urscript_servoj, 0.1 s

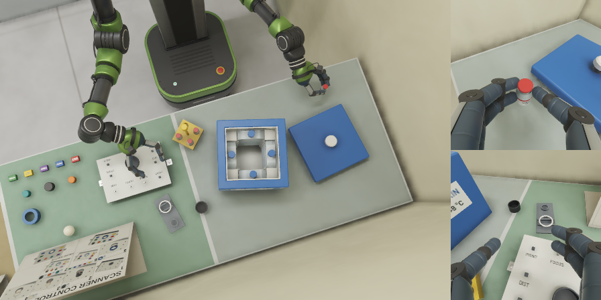R joints 22 15 91 65 -96 40, 667 -272 150, 77 28 -58, 35 -94 0, 69, tips 0 -44 146, 12 43 147, -12 42 147. L joints 18 -8 109 17 -38 96, 562 421 89, 50 64 -58, 79 -62 0, 17, tips 0 17 146, 12 -16 146, -12 -18 147. Torso joints 607. Base. Camera 858 -70 1350, -14 5 -99, 30 96 1
servoj([0.3924, 0.2677, 1.5947, 1.1267, -1.6755, 0.7007]) # right
rq_move(115) # right
set_thumb([0.000, -0.044, 0.146]) # right
set_index([0.012, 0.043, 0.147]) # right
set_middle([-0.012, 0.042, 0.147]) # right
servoj([0.3087, -0.1443, 1.9021, 0.2903, -0.6706, 1.6772]) # left
rq_move(221) # left
set_thumb([0.000, 0.017, 0.146]) # left
set_index([0.012, -0.016, 0.146]) # left
set_middle([-0.012, -0.018, 0.147]) # left
set_torso([0.607])
set_base([0.000, 0.000, 0.0000])

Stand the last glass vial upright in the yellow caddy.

set_index([0.012, 0.043, 0.146]) # right
set_middle([-0.012, 0.043, 0.147]) # right
servoj([0.1786, -0.2112, 2.0595, 0.2304, -0.7523, 1.7474]) # left
rq_move(250) # left
set_thumb([0.000, 0.010, 0.143]) # left
set_index([0.012, -0.012, 0.145]) # left
set_middle([-0.012, -0.011, 0.145]) # left
set_base([0.000, 0.000, -0.0002])
